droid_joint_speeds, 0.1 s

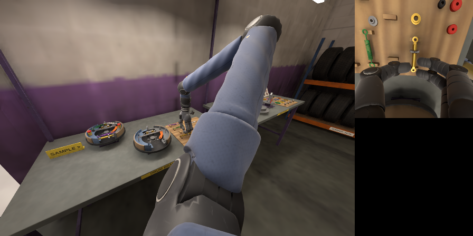R joints 30 133 -69 112 -49 22 -49, 210 -882 53, 0 0 -100, -70 72 0, 11, tips 0 -18 159, 15 16 160, -15 16 160. Torso joints 599. Base. Head -76 27. Camera 73 -98 577, 22 -86 -46, -97 -24 0

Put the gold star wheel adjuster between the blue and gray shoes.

[0.00, 0.00, 0.00, 0.00, 0.00, 0.00, 0.00, 0.87, 0.000, -0.030, -0.005, 0.000, 0.034, 0.000, 0.000, 0.035, 0.000, 0.000, 0.000, 0.000, 0.00, 0.00, 0.00]
